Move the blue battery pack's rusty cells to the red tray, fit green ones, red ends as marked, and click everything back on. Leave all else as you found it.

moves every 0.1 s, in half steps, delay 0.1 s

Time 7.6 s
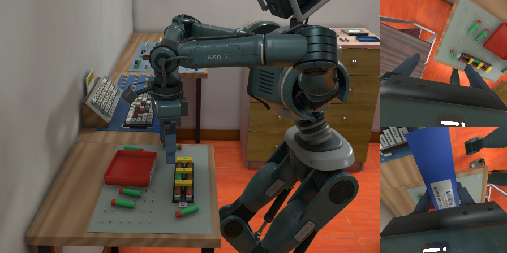C524 R480650620500600500600500500058e498593694 L490621491500600501482499598110e565559482

R469484615e558494586
R469486616500500500500
R469488616
R469488615
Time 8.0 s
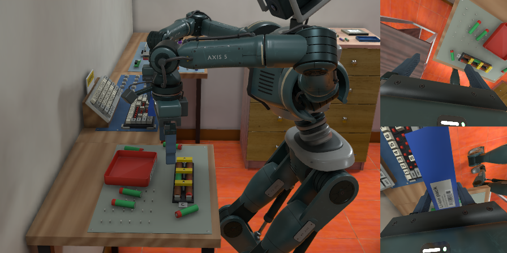C524 R473647645500600499600500500058e511594711 L490621491499600501482499598110e565559482

R469492608
R473494594
R480498576
R484498555
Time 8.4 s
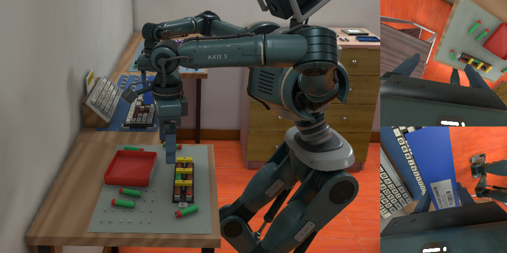C524 R467646666500600500600500500058e521596720 L490621491499600501482499598110e565559482

R491498530
hold
R500500500
hold
hold
